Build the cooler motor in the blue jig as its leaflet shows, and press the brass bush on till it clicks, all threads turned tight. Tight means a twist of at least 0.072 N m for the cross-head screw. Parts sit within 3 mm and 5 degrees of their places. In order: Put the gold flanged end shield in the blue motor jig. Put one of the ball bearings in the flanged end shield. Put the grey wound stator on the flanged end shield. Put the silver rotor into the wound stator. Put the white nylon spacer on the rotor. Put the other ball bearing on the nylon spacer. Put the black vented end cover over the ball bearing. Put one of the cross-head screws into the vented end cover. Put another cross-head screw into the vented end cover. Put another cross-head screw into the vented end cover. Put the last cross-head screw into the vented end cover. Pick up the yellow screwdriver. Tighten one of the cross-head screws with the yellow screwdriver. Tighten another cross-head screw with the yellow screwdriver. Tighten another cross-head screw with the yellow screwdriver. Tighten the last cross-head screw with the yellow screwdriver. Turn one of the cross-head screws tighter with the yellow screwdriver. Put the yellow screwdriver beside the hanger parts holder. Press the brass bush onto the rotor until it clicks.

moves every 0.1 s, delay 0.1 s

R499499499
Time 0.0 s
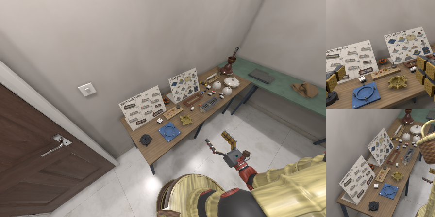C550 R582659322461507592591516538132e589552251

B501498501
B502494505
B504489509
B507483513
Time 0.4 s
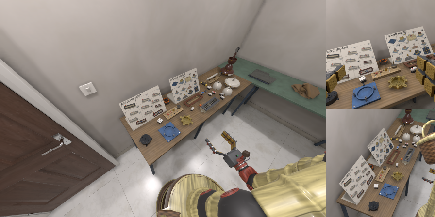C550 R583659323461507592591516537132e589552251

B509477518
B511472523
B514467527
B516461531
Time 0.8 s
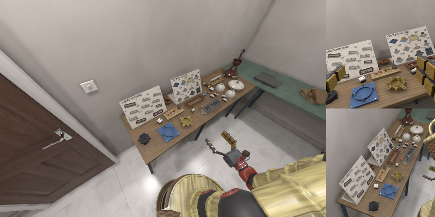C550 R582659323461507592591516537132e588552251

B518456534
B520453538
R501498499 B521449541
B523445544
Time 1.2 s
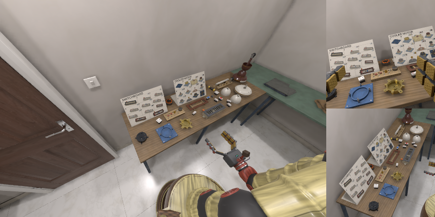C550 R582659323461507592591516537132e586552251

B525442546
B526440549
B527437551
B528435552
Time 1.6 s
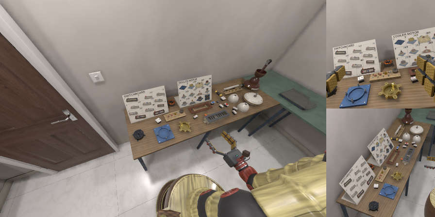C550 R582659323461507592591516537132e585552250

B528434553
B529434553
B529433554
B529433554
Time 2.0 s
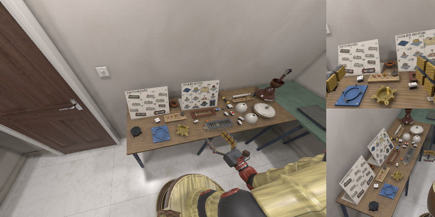C550 R582659323461507592591516537132e585552250

B529434553
B528435552
B527437551
B526439549
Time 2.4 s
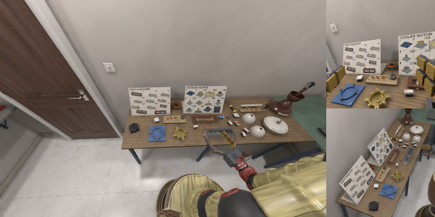C550 R582659323461507592591516537132e585552250

B525441547
B524444545
B522448542
B520452539
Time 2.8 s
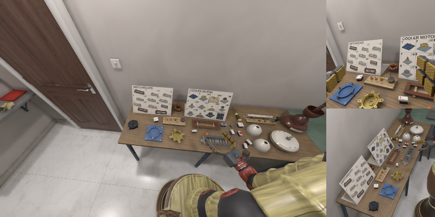C550 R582659323461507592591516537132e585552250

B519455535
B517460532
B514465528
B512470524
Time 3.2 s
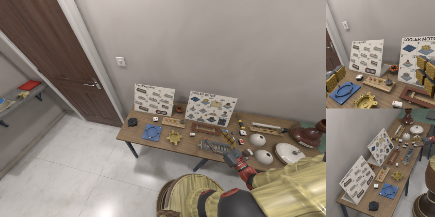C550 R582659322461507592591516538132e586552250

B510475520
B508481515
B505487510
B503493506
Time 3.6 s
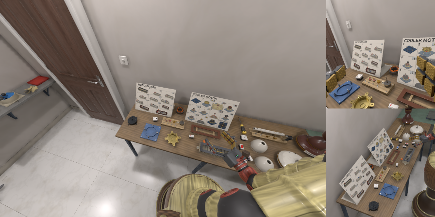C550 R581659322461507592591516538132e587552251

hold
hold
hold
hold
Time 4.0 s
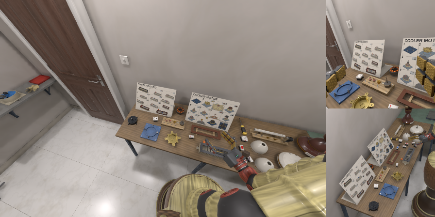C550 R582659322461507592591516538132e588552251

R487501506496498498500
R472504513492496495500
R460508517489494492500
R455511519488493491500
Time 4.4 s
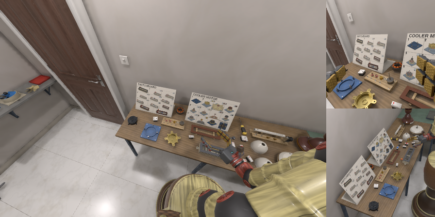C550 R574661327458516589590515540132e582549253

R455514519487493490500
R457516519487493490500
R459519518488493490500
R460522518488493489500
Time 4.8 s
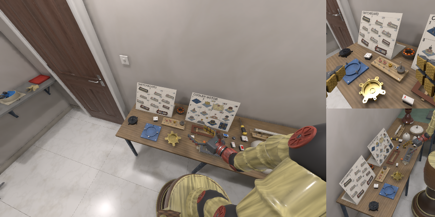C550 R558667335453536581588512546132e567543255

R462525517488492489500
R464528516488492489500
R466531516488492489500
R468534514489492488500
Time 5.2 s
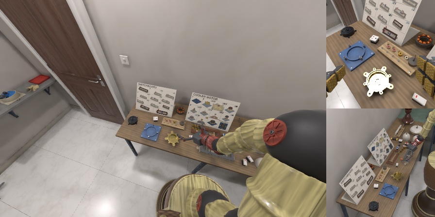C550 R539680345452559564583507555132e559542261

R472538512489492488500
R476541510489492488500
R481543508490492488500
R485545506490492488500
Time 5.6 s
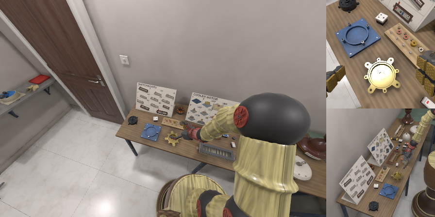C550 R527698351457577547576503564132e554547276

R489546504490492488500
R493545503491492489500
R497536501494494491500
R499525499496496494500
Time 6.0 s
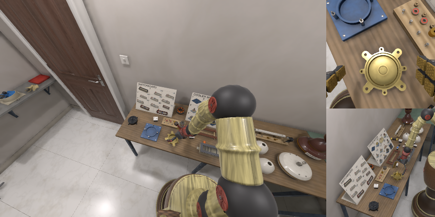C550 R523719353466589530568501573132e548557294

R501512497498498497500
R501503498
R501500498
hold
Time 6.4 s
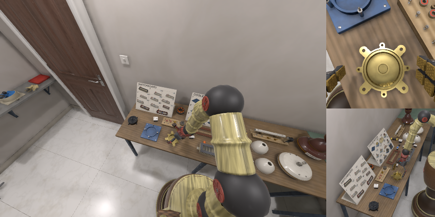C550 R523724353469591527566500575132e545561300

hold
hold
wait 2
R501497499
R502497498
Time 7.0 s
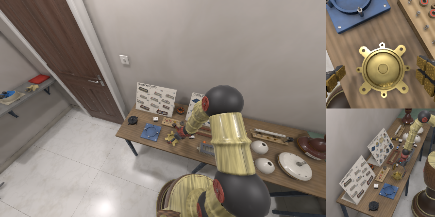C550 R523724353469591527566500575132e545561300

hold
hold
hold
R502508500500500499500
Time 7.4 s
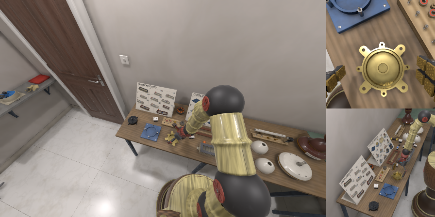C550 R523724353469591527566500575132e546561300

R504517500
R504520500
R503517500501501500500
R502515499
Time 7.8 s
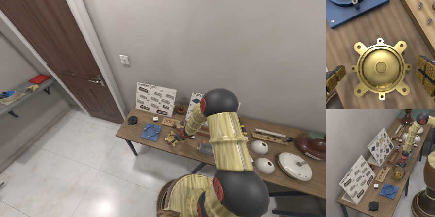C550 R524731353470592527566500575132e546566303

R501513498
R501507499
hold
hold
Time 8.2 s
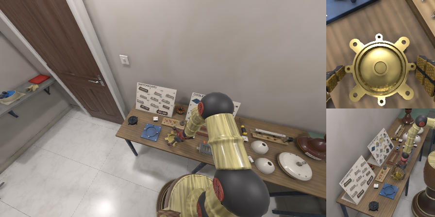C550 R524736353470591527567500574132e546572305

R501498498500500500460
R501499498500500500460
R501499499500500500460
hold
R500498499500500500460
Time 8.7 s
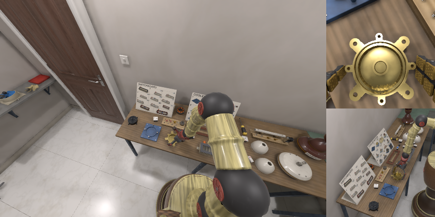C550 R524736353470592527567500574128e546572305

R500498499500500500490
R500498499500500500490
R501499499500500500490
hold
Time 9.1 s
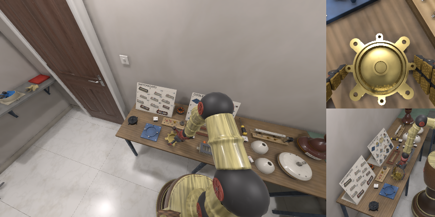C550 R524736353471592527567500574124e546572305

hold
hold
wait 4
R501484499
R501470498
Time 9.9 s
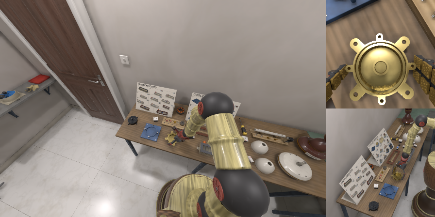C550 R524736353471592527567500574123e546572305

R499463500501498500500
R497466500500495501500
R489474504500490501500
R480484507500485501500
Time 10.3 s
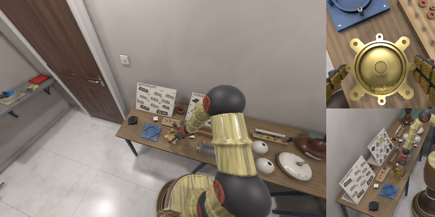C550 R523721354469591526563499577123e546560300

R474490509500482500500
R474492509500481500500
R473493509500481501500
R473494509500482501500
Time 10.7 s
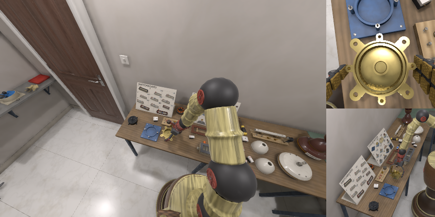C550 R512718357464592516540499592123e542557304

R473495509500482501500
R474496509500482501500
R473498509500482501500
R473498509500482501500
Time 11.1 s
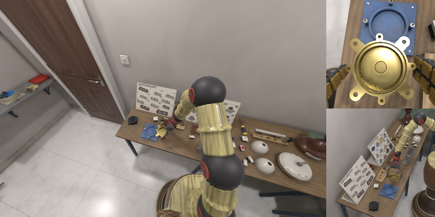C550 R500717362460592505512500599123e536560309

R473498509501482500500
R473498509501482500500
R473500509500482501500
R473501510500482501500
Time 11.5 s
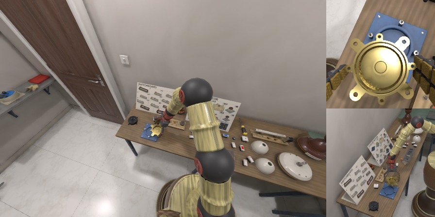C550 R487718366461592494484500599123e529564314

R474502509500482501500
R475503508501483501500
R482506506501487501500
R490508503501491500500
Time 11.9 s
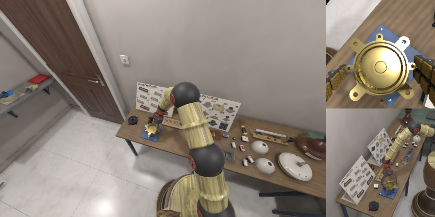C550 R476720370464592483458500591124e522572319

R496504501500495501500
R499500500
hold
hold
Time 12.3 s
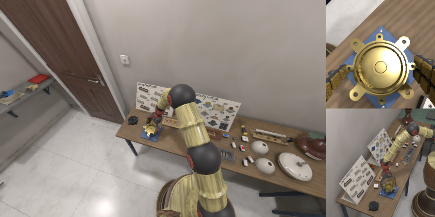C550 R474723371464591481452500588123e520576321

R500504500
R500511501
R501513501
R501510501501501500500
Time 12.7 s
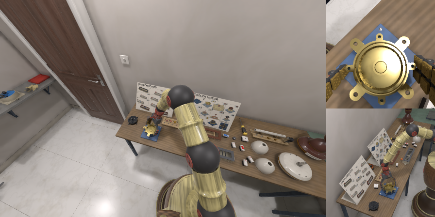C550 R474727372464591481452500588123e519579323

R501508499
R501508497
R501508498
R501507499
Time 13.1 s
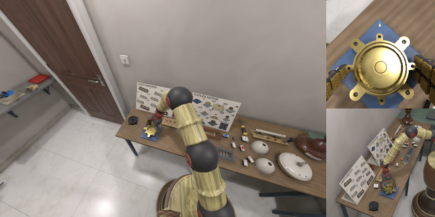C550 R474732372464592482453500588123e519582325

R501503500
hold
hold
R501499499500500500510
hold
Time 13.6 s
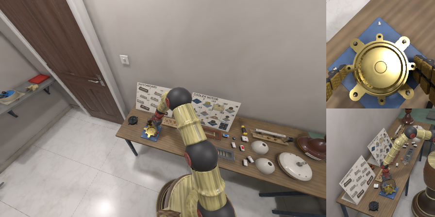C550 R474733372464592482453500588123e518584326

hold
hold
hold
hold
hold
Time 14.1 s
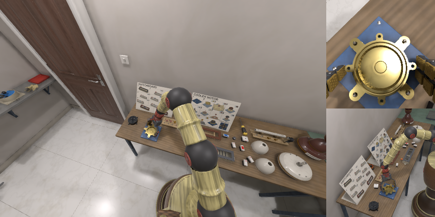C550 R474734372464592481453500588132e518584326

hold
R501483499
R501470499500499500460
R502470500501494499460
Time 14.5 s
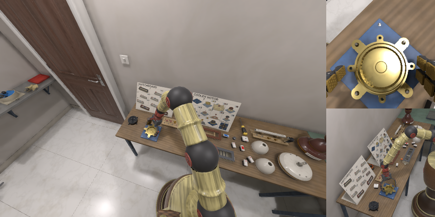C550 R474729372464592482453500588132e519582324

R505479500501489498460
R509483507502481497500
R515484512503474496500
R519487514504470496460
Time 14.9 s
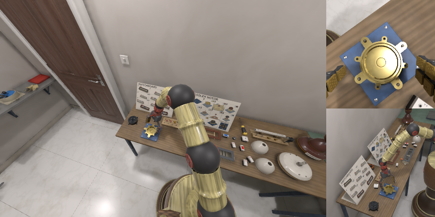C550 R477720374472593477435499576128e519577322

R521489515505468496460
R522490516506467496460
R522492516506467497460
R522493516506468497460
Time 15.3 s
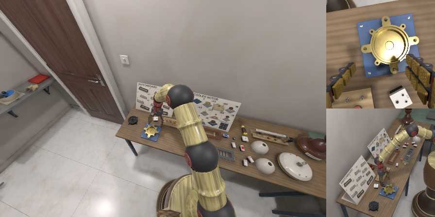C550 R486716381489596475407499536095e519578323

R522494517507468498460
R521495516507467500460
R521496516507467500460
R522496516507468501500
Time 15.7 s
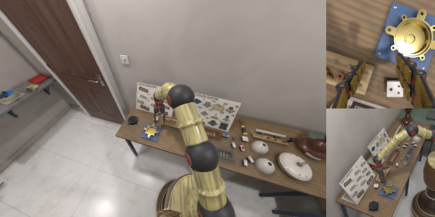C550 R495715388501598482401499487058e519578323

R522497515507468502500
R522498515506467503500
R522498514506468503500
R520499514505470503500
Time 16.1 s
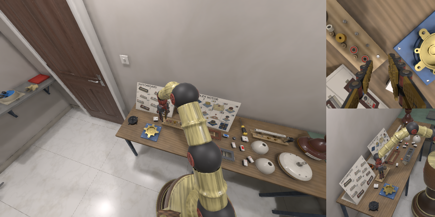C550 R504714396504600493419499441032e523576323

R518500512504473504500
R513503508503480503500
R508504504502488502500
R503503500501494501500
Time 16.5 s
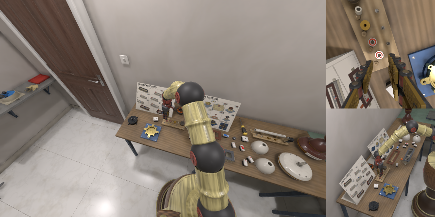C550 R511716400500600499445500417032e528575323

R501501499
R501499499
hold
hold
R502507498
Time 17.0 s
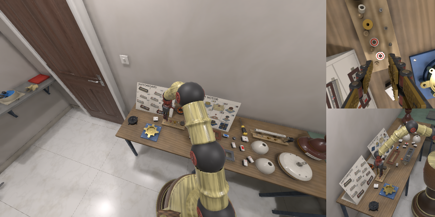C550 R511717401500600500448500415032e528576324

R503517498
R503522498
R502519500
R502515499
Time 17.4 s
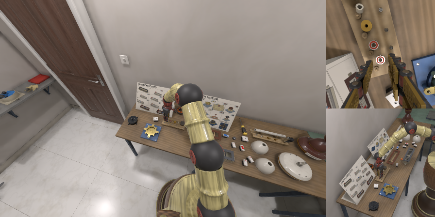C550 R512722400500600500447500415032e528580326

R502511498
R501504498
R501500498
hold
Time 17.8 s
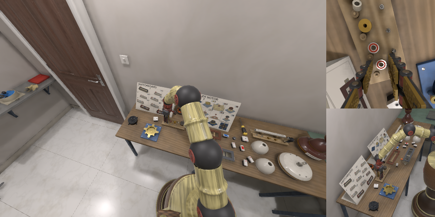C550 R512729400500600500447500415032e528583328

R501498499500500500468
hold
hold
hold
hold
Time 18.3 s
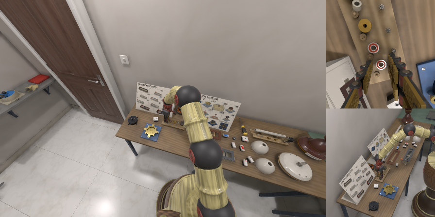C550 R512729400500600500447500415032e528583328

hold
hold
hold
hold
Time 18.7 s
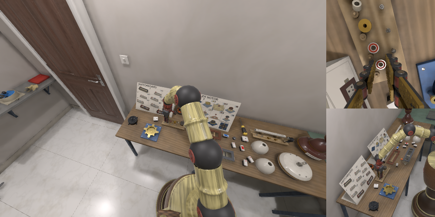C550 R512729400500600500447500415020e528583328

hold
hold
hold
R501485499
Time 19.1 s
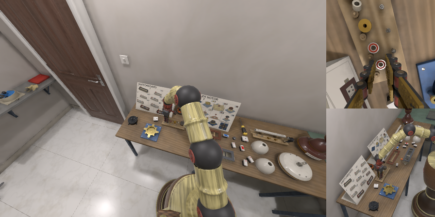C550 R512729400500600500447500415019e528583328

R500472498
R494469494
R486477487
R474485479
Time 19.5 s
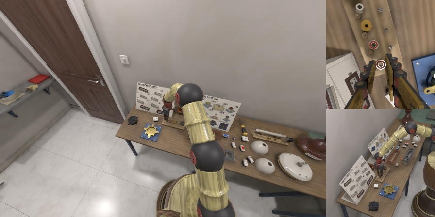C550 R511721399500600500447500415019e528577324

R465490472
R461494469
R461496468
R462499468
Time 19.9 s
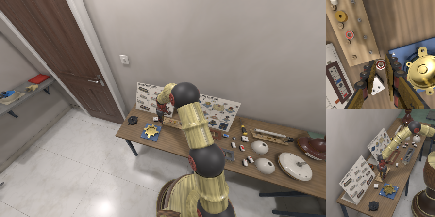C550 R497716389500600500447501415019e520572318

R462502469
R465506470
R469508475
R481511484
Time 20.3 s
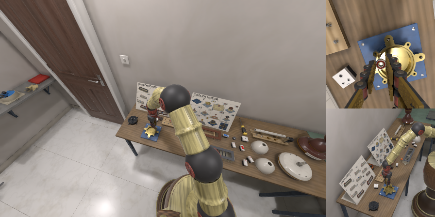C550 R480718376501600500447501415019e511570312

R492513492
R499509497
R501503498
hold
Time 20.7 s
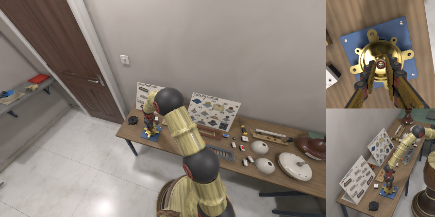C550 R474723372500600500447500415019e507573312

hold
hold
hold
R500504500
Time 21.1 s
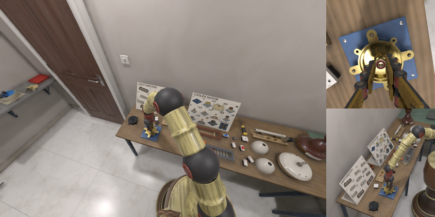C550 R474724372500600500447500415019e507573312

R500509500
R500511500
R500509500
R500508499
